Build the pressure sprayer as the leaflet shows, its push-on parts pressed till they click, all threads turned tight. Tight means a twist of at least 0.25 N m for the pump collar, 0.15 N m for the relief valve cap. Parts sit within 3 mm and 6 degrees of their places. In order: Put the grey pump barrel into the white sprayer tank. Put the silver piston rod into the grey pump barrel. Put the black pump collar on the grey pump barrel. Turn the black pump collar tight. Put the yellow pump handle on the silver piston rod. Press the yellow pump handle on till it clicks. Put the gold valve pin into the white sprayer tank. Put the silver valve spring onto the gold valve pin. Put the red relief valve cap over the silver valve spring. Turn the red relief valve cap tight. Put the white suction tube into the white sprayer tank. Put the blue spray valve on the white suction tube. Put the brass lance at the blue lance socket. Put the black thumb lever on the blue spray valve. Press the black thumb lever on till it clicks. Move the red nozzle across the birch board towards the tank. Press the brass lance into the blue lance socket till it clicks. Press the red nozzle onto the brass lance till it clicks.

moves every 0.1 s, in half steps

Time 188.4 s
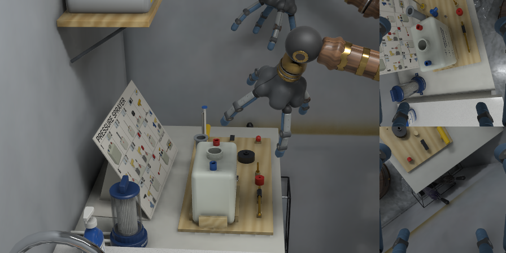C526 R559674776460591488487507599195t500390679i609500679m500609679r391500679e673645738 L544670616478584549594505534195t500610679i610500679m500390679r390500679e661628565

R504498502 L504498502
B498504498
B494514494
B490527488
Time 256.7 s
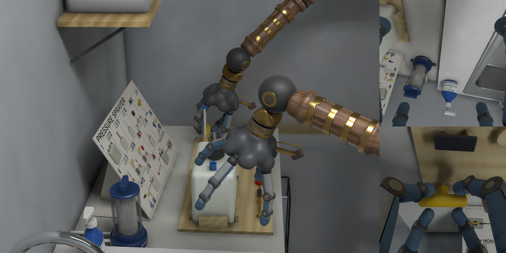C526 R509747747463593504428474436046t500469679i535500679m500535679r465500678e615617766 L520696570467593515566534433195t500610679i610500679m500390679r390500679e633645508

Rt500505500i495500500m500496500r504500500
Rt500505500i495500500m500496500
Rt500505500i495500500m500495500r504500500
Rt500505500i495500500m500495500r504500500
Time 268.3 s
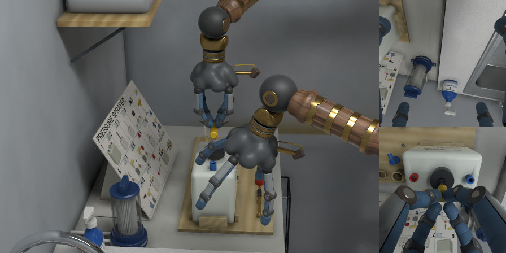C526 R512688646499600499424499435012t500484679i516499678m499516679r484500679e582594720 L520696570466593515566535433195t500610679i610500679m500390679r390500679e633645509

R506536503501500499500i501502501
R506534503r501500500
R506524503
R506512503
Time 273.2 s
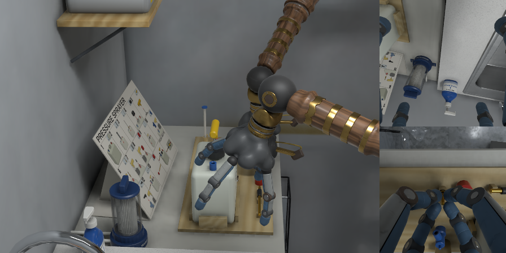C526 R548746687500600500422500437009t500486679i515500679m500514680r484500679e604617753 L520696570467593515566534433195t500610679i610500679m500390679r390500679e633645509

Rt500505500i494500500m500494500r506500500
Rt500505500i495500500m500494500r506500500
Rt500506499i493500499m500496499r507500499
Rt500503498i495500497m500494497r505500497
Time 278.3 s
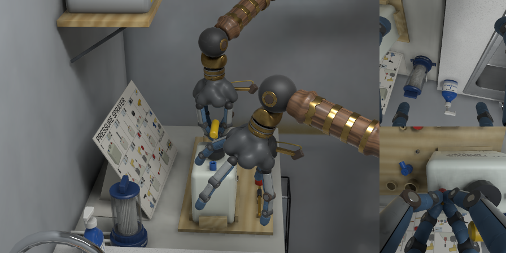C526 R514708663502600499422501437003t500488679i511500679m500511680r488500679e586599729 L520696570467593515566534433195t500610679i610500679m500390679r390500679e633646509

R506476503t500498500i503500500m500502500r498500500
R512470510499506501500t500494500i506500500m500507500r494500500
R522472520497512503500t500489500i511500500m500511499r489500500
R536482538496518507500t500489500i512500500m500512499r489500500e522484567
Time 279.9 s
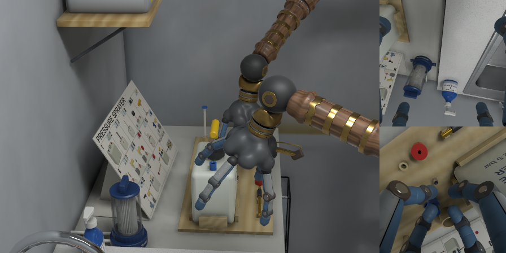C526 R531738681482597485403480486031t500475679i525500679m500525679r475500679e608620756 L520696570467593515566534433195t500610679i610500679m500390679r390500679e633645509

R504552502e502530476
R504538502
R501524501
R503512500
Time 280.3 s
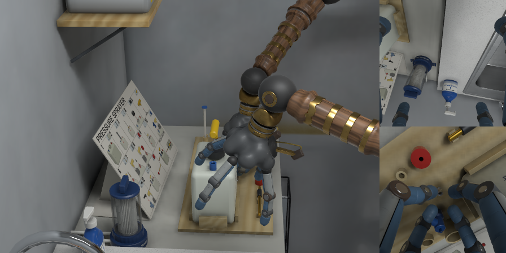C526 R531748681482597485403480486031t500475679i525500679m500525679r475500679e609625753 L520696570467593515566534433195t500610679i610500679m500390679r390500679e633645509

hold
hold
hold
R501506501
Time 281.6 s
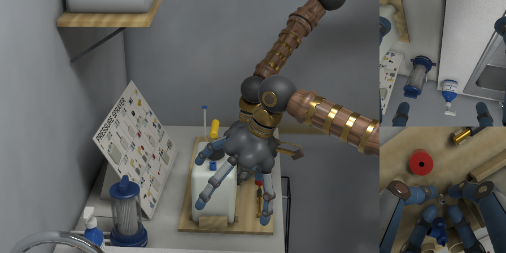C526 R531754681482597485403479486031t500475679i525500679m500525679r475500679e610629750 L520696570467593515566534433195t500610679i610500679m500390679r390500679e633645509

Rt500503500i497500500m500497500r503500500
R503500500t500505500i495500500m500495500r505500500
Rt500505500i495500500m500495500r505500500
R503500500t500505500i494500500m500494500r506500500
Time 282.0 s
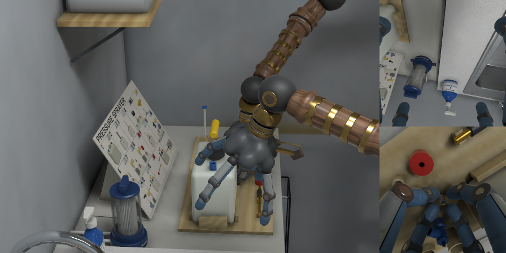C526 R531754681482597485403479486021t500480679i521500679m500521679r479500679e610629750 L520696570467593515566534433195t500610679i610500679m500390679r390500679e633645509

Rt500505500i494500500m500494500r506500500
Rt500505500i494500500m500494500r506500500
Rt500505500i494500500m500494500r506500500
Rt500505500i494500500m500494500r506500500
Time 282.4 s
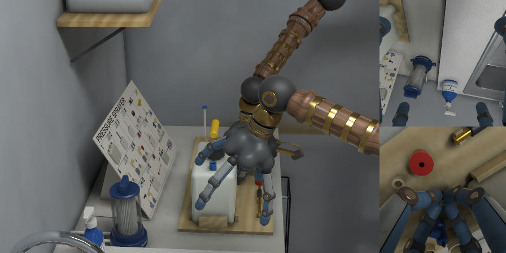C526 R531754681482597485403479486009t500486679i515500680m500515680r486500680e610629750 L520696570467593515566534433195t500610679i610500679m500390679r390500679e633645509

Rt500505499i494500499m500494499r506500499
Rt500502499i497500498m500496498r503500498
Rt500504497i493500495m500492495r507500495
Rt500507496i488500493m500488493r512500493
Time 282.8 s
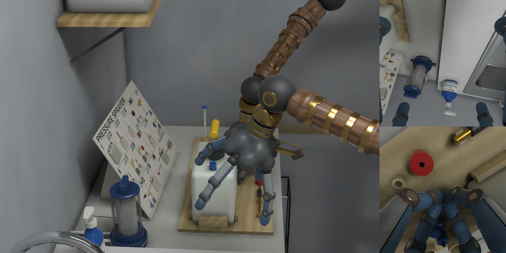C526 R531754681482597485403479486006t500487679i513500679m500513679r487500679e610629750 L520696570467593515566534433195t500610679i610500679m500390679r390500679e633645509

R503496500t500509494i487500492m500487492r513500492
R503488500t500509495i488501493
R501480501t500508495m500488493e496486507
R501468501r512500493e493478513
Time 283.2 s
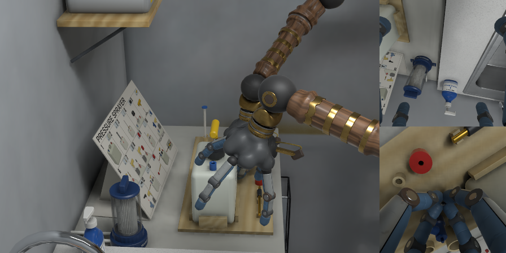C526 R531751681481597485403479486005t500488678i513500679m500512679r488500679e609628751 L520696570467593515566534433195t500610679i610500679m500390679r390500679e633645509

R501454501e494474517
R503440500e495468521
R503426500e494460525
R503412500e495454530
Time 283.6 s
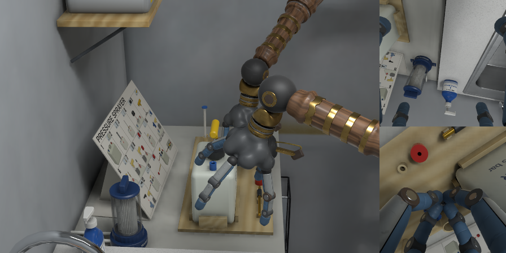C526 R530737681481597485403479486005t500487678i513500679m500512679r488500679e608621756 L520696570467593515566534433195t500610679i610500679m500390679r390500679e633646509

R503400500500498500500e494446531
R503402497503494509500e495446530
R500412494505490517500e498450527
R496426487509486524500e494458517
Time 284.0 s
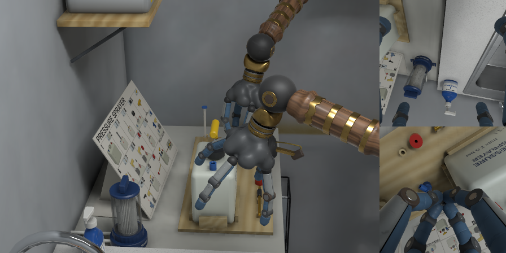C526 R530717680473595487406471480005t500487678i513500679m500512679r488500679e608609764 L520696570467593515566534433195t500610679i610500679m500390679r390500679e633645509

R491436481512480527500
R482440473512476524500
R474438470511472517500
R468442467508470503500e458440471
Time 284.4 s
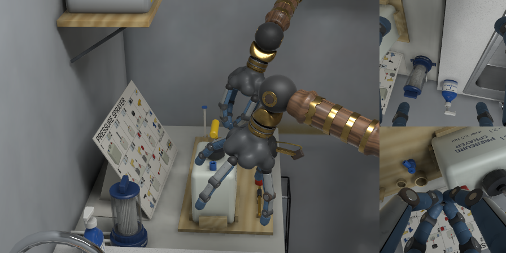C526 R525704674461591489418460460005t500487678i513500679m500512679r488500679e605601764 L520696570467593515566534433195t500610679i610500679m500390679r390500679e633646508

R464446465503470489500
R461456465499472479500
R464468468496476473500
R470490474492480472500
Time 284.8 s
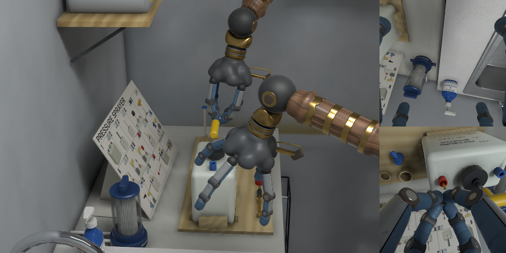C526 R517696667477596483421471445005t500487678i513500679m500512679r488500679e596590754 L520696570467593515566534433195t500610679i610500679m500390679r390500679e633646508

R478512480492484474500
R489522488495490483500
R499522496e492520474
R504514502500498500500e497510489
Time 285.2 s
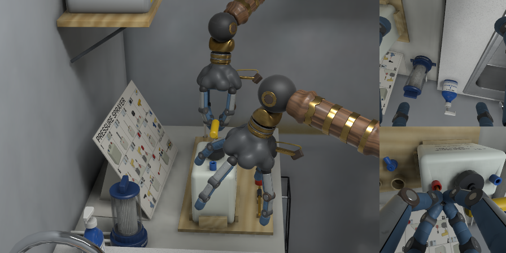C526 R514701664492597478423480440005t500488678i513500679m500512679r488500679e592595746 L520696570467593515566534433195t500610679i610500679m500390679r390500679e633645509

Re499502496
hold
hold
R501500501493500493500
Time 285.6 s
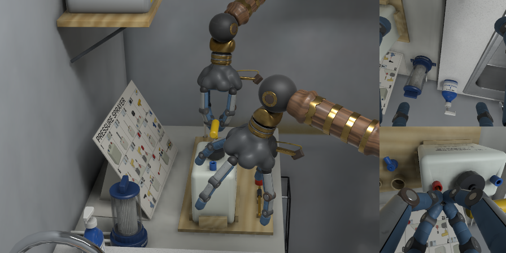C526 R514701664492597477423480440005t500488678i513500679m500512679r488500679e592595746 L520696570467593515566534433195t500610679i610500679m500390679r390500679e633646509

R501502504488500484500
R501502504488500481500
R501500504489500483500i488500494r512499494
R503500503492500488500
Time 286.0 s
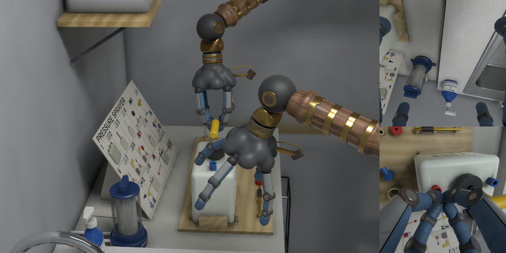C526 R514701665505595468420485441005t500487678i513500679m500512679r488499679e592601744 L520696570467593515566534433195t500610679i610500679m500390679r390500679e633646508

hold
hold
R504498499
hold
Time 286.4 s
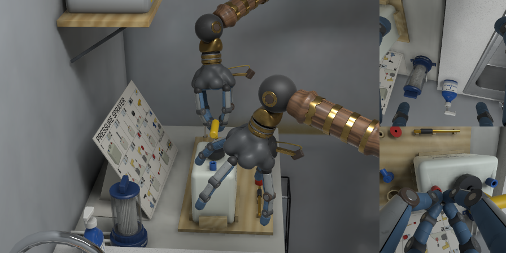C526 R514701664506594468420485441005t500487678i513499679m500512679r488499679e593602743 L520696570467593515566534433195t500610679i610500679m500390679r390500679e633646509

R504500499500500506500
R504504499498500510500
R506508500
R504512502e500506494
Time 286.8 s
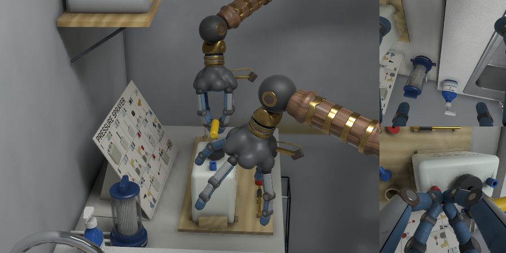C526 R514703664502594467421481442005t500487678i513499679m500512679r488499679e594603745 L520696570467593515566534433195t500610679i610500679m500390679r390500679e633646508

R503516503e499508490
R504524502e499514487
R504530502e500520486
R501524501e499512487
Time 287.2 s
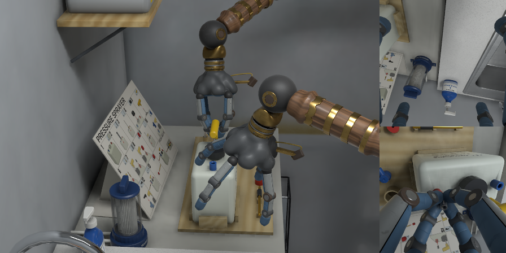C526 R514707664502594467421481442005t500488678i513500680m500513679r489498679e594604744 L520696570467593515566534433195t500610679i610500679m500390679r390500679e633645509

R504514502i487499492r511501493
R506502500
hold
Rr510501494
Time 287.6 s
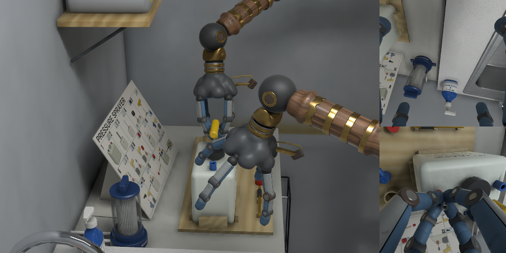C526 R514708664501594467421481442005t500488678i513500679m500513679r489499678e594605744 L520696570467593515566534433195t500610679i610500679m500390679r390500679e633646509

Rt500505497i490499494m500491495r508500496
R503500500t500502499i497500498m500497498r503500498
R503498500t500499500i501500500m500501500r499500500
Rt500499500i501500500m500501500
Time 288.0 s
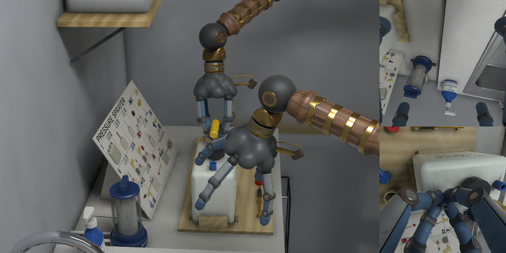C526 R514708664502594467421481442007t500487678i515500680m500514679r488499678e594605744 L520696570467593515566534433195t500610679i610500679m500390679r390500679e633646509

Rt500498500i501500500m500501500r498500500
Rt500497499i502500499m500502499r497500500
Rt500494500i506500499m500506499r492500500
Rt500493501i507500499m500507500r489501501
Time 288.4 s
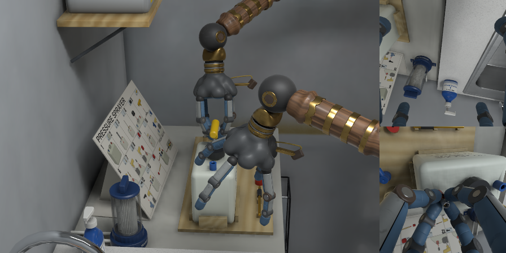C526 R514708664502594467421481442015t500482678i519500679m500517678r484499677e594605744 L520696570467593515566534433195t500610679i610500679m500390679r390500679e633646508

Ri505500500r488501502
Rr495501501
hold
R503496500t500497500i502500500m500503500r499500500
R503484500t500491500i508500500m500508500r493500500
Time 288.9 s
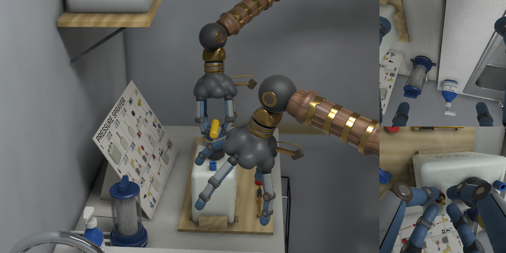C526 R514708664502594467421481442024t500478679i522500679m500522679r477500679e594605744 L520696570467593515566534433195t500610679i610500679m500390679r390500679e633646508

R504470502t500488500i512500500m500512500r489500500
R504454502
R504440502t500495500
R504426502e495458513
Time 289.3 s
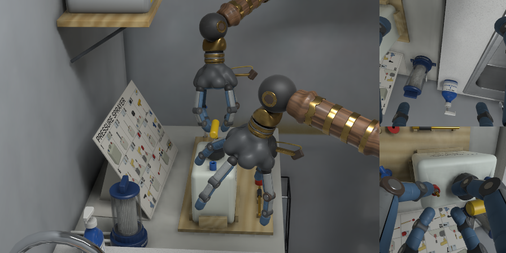C526 R514699664501594467421481442047t500466679i533500679m500533679r467500678e594600747 L520696570467593515566534433195t500610679i610500679m500390679r390500679e633646508

R503418500e495454513
R503424500e494456508
R504436502500500500500
R506450503500500503500
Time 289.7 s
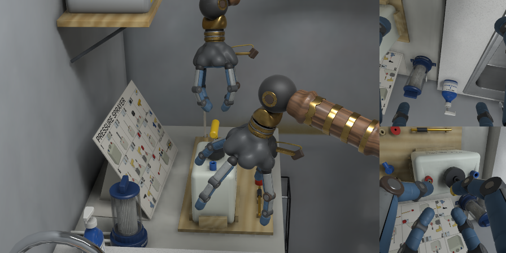C526 R514683664501595467421481442048t500466679i534500679m500534679r466500679e593590750 L520696570467593515566534433195t500610679i610500679m500390679r390500679e633646508

R511468503501500504500
R524494508507500510500
R539520512512498519500
R549538514515498527500
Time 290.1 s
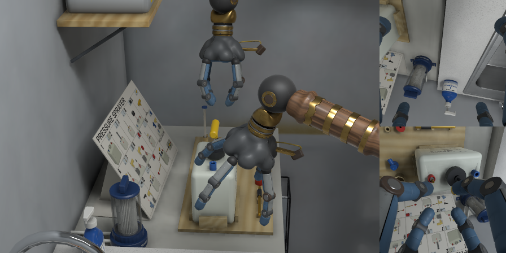C526 R518682666493596473423477440048t500466679i534500679m500534679r466500679e596586756 L520696570467593515566534433195t500610679i610500679m500390679r390500679e633646508

R552544514518498530500e516478529
R555552514518496530500e510490516
R556560515518496530500e511508514
R560572517515492524500e511530509
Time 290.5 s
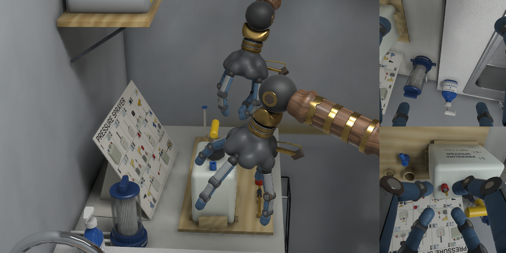C526 R527691669474595483430470436048t500466679i534500679m500534679r466500679e599584761 L520696570467593515566534433195t500610679i610500679m500390679r390500679e633645509

R560578520515490516500e511542506
R556582521513488502500e504540496
R552586520512486489500e495534483
R543582517512488478500e482524467
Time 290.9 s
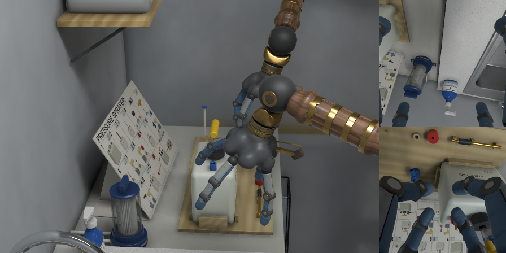C526 R541712674470595491438473426048t500466679i534500679m500534679r466500679e601592761 L520696570467593515566534433195t500610679i610500679m500390679r390500679e633646509

R535580514511490471500e474520456
R525578509511490468500e472522447
R518578508511490468500e472538436
R513576505508494476500e480548442
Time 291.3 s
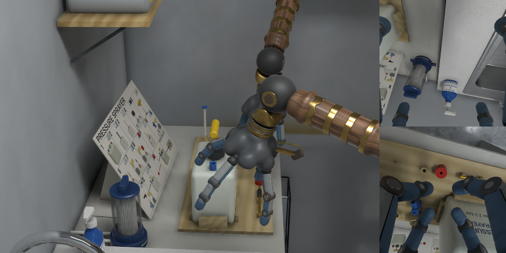C526 R547730676493600497441494420048t500466679i534500679m500534679r466500679e595598750 L520696570467593515566534433195t500610679i610500679m500390679r390500679e633645509

R507574502506498486500e491550453
R504566502e498550463
R504554502e502542473
R504540502e502528482
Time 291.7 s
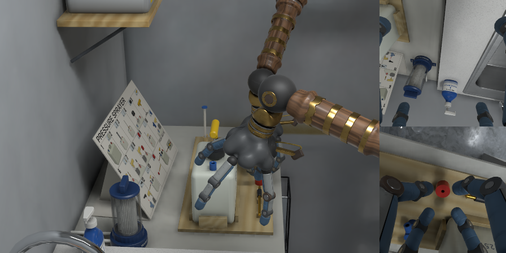C526 R548745676500600500441500419048t500466679i534500679m500534679r466500679e595609743 L520696570467593515566534433195t500610679i610500679m500390679r390500679e633645509

R503526500e502522487
R503512500e502514493
R503502500
R501498501
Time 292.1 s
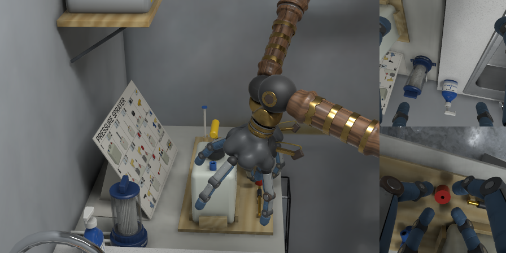C526 R548749676499600500441500419048t500466679i534500679m500534679r466500679e595611741 L520696570467593515566534433195t500610679i610500679m500390679r390500679e633646509

hold
R503500500
R503510500
R501520501499498499500
R503522503
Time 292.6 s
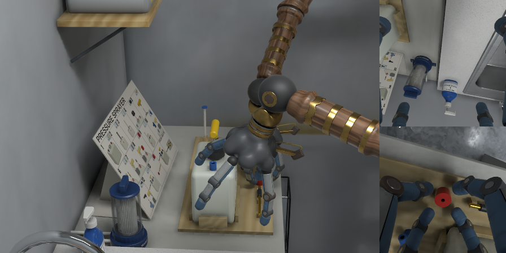C526 R548752676500600499442500419048t500466679i534500679m500534679r466500679e595613741 L520696570467593515566534433195t500610679i610500679m500390679r390500679e633646509

R504516502
R503508500501500499500
hold
R503498500
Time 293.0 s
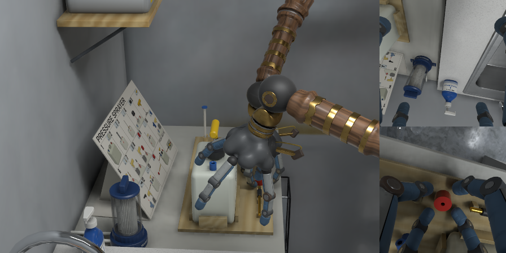C526 R548754676501600500442501419048t500466679i534500679m500534679r466500679e596615739 L520696570467593515566534433195t500610679i610500679m500390679r390500679e633646509

hold
Rt500503500i497500500m500497500r502500500
Rt500505500i495500500m500494500r504500500
R503500500t500505500r504500500
Rt500505500i495500500m500494500r505500500
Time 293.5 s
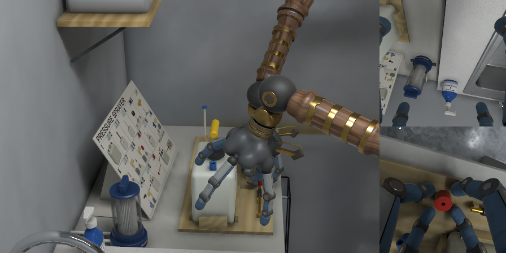C526 R548754677501600500442501419040t500470679i531500679m500530679r469500679e596615739 L520696570467593515566534433195t500610679i610500679m500390679r390500679e633646509

Rt500505500i495500500m500494500r505500500
Rt500505500i495500500m500494500r505500500
Rt500505500i495500500m500494499r505500500
Rt500505500i495500500m500494499r505500500
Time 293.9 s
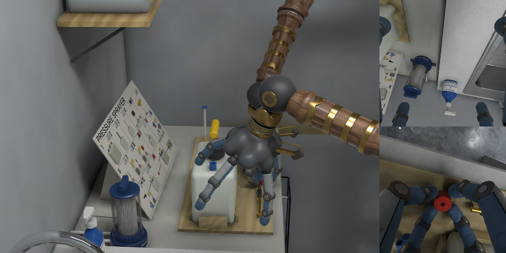C526 R548754676501600500442501419028t500476679i525500679m500524679r474500679e596616739 L520696570467593515566534433195t500610679i610500679m500390679r390500679e633646509

Rt500505500i494500500m500494500r505500500
Rt500500499i494500500m500499500r505500500
Rt500502499i498500499m500497499r501500500
Rt500507497i493500496m500491495r507500496
Rt500511495i488500492m500486492r512500493
